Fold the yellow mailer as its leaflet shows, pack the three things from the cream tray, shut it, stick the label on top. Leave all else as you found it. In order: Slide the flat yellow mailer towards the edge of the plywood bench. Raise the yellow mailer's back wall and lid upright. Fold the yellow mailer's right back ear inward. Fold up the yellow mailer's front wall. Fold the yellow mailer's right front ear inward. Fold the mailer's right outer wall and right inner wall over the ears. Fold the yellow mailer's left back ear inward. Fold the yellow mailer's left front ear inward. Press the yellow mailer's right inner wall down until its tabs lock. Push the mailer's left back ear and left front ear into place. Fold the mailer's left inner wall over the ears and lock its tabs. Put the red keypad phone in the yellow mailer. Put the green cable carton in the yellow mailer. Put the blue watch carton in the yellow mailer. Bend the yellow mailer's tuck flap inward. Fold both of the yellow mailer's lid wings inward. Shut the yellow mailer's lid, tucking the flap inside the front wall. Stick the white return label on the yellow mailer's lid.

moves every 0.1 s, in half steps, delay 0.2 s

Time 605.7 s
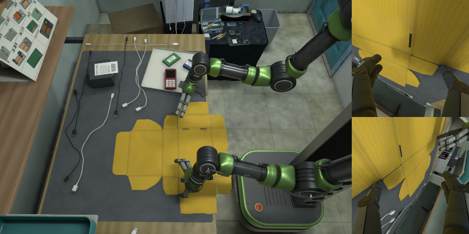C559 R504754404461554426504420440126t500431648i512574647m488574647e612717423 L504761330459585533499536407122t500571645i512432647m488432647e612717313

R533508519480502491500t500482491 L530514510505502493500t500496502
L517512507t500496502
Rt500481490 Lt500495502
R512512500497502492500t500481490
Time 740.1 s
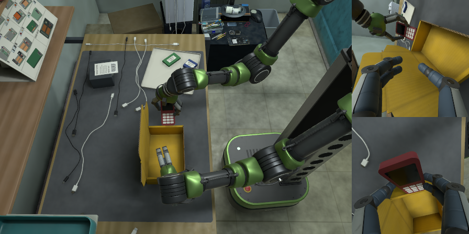C559 R491743396500600500597500477055t500462645i512534646m488534646e582711430 L489727339478545587518589459032t500525645i512475646m488476647e578706323

R499570420
R501596454
R501600482
R502584494
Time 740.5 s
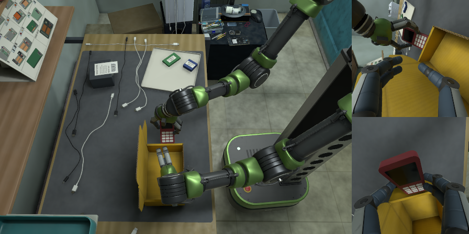C559 R490748377500600500598500479054t500462645i512534646m488533646e578707421 L489727339478545587518589459032t500525645i512475646m488476647e579706323

R502566502m500498500
R504550502
Rt500510498i500489498m500497500
Rt500509499i500493501m500496501
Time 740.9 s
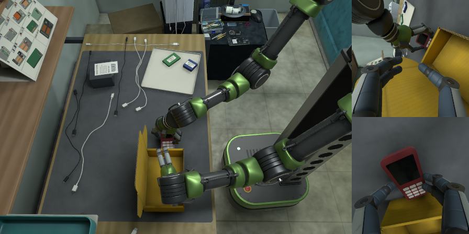C559 R490763374500600500598500479050t500464645i512532646m488531645e578707420 L489727339478545587518589459032t500525645i512475646m488476647e579706323

Rt500506499i500498501m500499501
Rt500504500i500500502
Rt500505500i500499501m500499501
Rt500504500 L504500496498500500500t500502500i500499500m500499500
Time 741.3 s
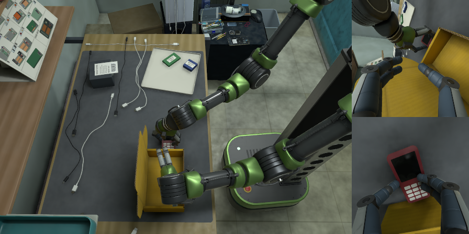C559 R490765374500600499598499479040t500468645i512522645m488529645e578707420 L489727339478545587518589459032t500525645i512475646m488476647e578706323

R504498504502502500500t500498501i500508503m500506502 L510508471484500505500
R504488504502500500500t500485501i500523503m500518502 L517516445468500508500
R504482506502496500500t500476500i500527503m500527502 L524522424457502513500m500499500
R504478506500490502500t500478500i500530501m500525500 L525522416453502513500
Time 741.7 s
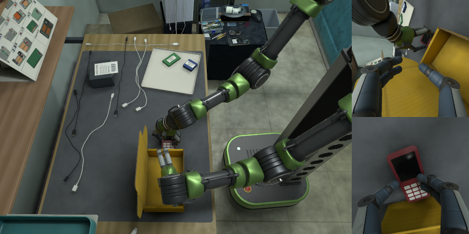C559 R490765374500600499598499479040t500468645i512521645m488528645e578707420 L489728338478546586517588457034t500526645i512475646m488475647e579706323

R504474506500484502500t500487499i500522498m500514499 L525524414453502513500
R504476506500482502500i500512498 L517528417453502513500
R502476504500482500500i500504499 L507534419453502513500
R500478504500482500500 L497540420453502513500
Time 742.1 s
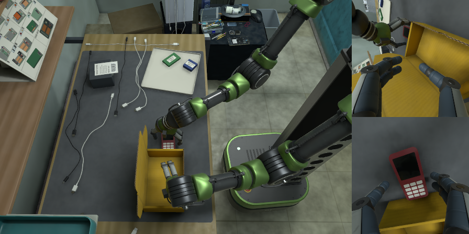C559 R490762374500600500599500484092t500444646i512552648m488555647e579708421 L493732324474565571511575435035t500527645i512475646m488474647e583708323

R500476502500482500500 L491542420453502513500
R500478504500484500500 L488544425451502513500
L484554435451502513500
R502492504500494500500 L479562451453502513500
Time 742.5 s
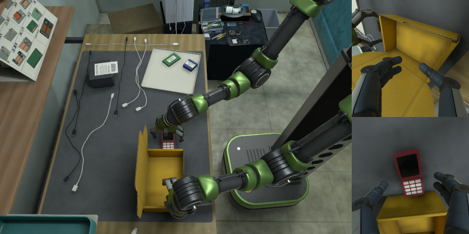C559 R491758374500600500600500495096t500443646i512557647m488556646e580708422 L492739309470580552505556417036t500527645i512475646m488474647e586710323

L477564475461502510500
L476560497470502508500
L480550509
L485538513
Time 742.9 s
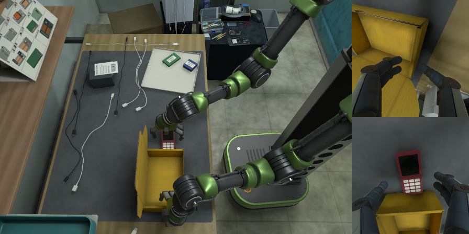C559 R491756374500600500600500500096t500443646i512557647m488556646e580708422 L489749298464589529500531405036t500527645i512475646m488474647e589712326

R502498502 L492522508
hold
hold
hold
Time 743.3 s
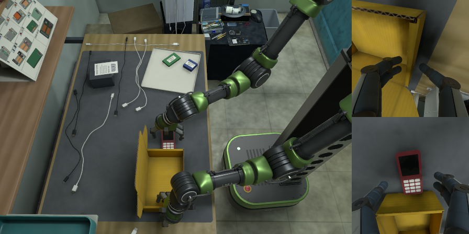C559 R490756375500600500600500500096t500443646i512557647m488556646e580708422 L486757299463590523499525403036t500527645i512475646m488474647e589712327

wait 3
L500496504
R502498504
hold
L502498502
